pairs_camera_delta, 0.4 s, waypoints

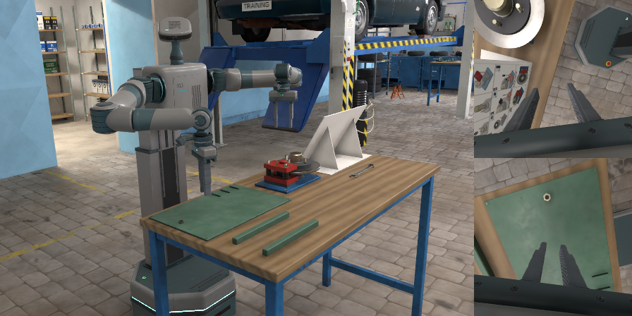R -111 114 1589, 3 96 27, -41 -23 88, 28. L 225 -160 2177, 3 96 26, -95 -5 31, 60. Base. Camera 621, -3 -96 -27

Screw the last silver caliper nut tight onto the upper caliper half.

R: position x=-84 y=+55 z=-60 rotation rx=-0.7 ry=-20.3 rz=-5.3 | L: position x=+0 y=+0 z=+0 | base forward=+0 left=+0 turn_left=+0.0
